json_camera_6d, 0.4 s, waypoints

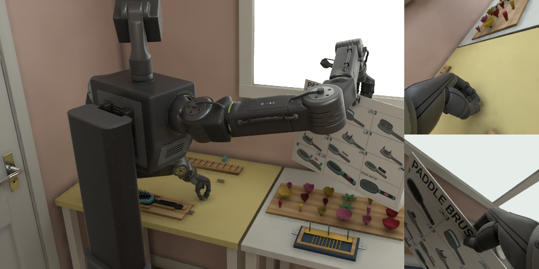R 474 -103 1379, 4 91 40, 68 -32 66, 0, tips 12 30 105, 16 42 105, 4 41 103, -11 38 102, -23 41 92. L 4 250 1787, 4 92 40, -78 28 -56, 7, tips 13 -29 104, 20 -48 105, 5 -49 105, -8 -33 51, -17 -33 47. Base. Camera 1758, -4 -92 -40
{"right": {"position": [0.474, -0.103, 1.379], "rotation": [-0.731, -0.246, 0.636, 0.681, -0.320, 0.659], "gripper": 0.000, "thumb": [0.012, 0.030, 0.105], "index": [0.016, 0.042, 0.105], "middle": [0.004, 0.041, 0.103], "ring": [-0.011, 0.038, 0.102], "little": [-0.023, 0.041, 0.092]}, "left": {"position": [0.004, 0.250, 1.787], "rotation": [0.628, 0.285, -0.725, -0.777, 0.277, -0.565], "gripper": 0.007, "thumb": [0.013, -0.029, 0.104], "index": [0.020, -0.048, 0.105], "middle": [0.005, -0.049, 0.105], "ring": [-0.008, -0.033, 0.051], "little": [-0.017, -0.033, 0.047]}, "base": [0.000, 0.000, 0.000]}

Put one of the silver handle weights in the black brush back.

{"right": {"position": [0.473, -0.103, 1.378], "rotation": [-0.731, -0.248, 0.635, 0.681, -0.314, 0.661], "gripper": 0.000, "thumb": [0.012, 0.045, 0.098], "index": [0.016, 0.032, 0.102], "middle": [0.003, 0.040, 0.102], "ring": [-0.010, 0.035, 0.101], "little": [-0.023, 0.041, 0.092]}, "left": {"position": [0.004, 0.238, 1.782], "rotation": [0.636, 0.286, -0.717, -0.771, 0.287, -0.569], "gripper": 0.000, "thumb": [0.015, -0.045, 0.098], "index": [0.018, -0.038, 0.102], "middle": [0.005, -0.043, 0.102], "ring": [-0.008, -0.033, 0.050], "little": [-0.017, -0.033, 0.044]}, "base": [0.000, 0.000, 0.001]}
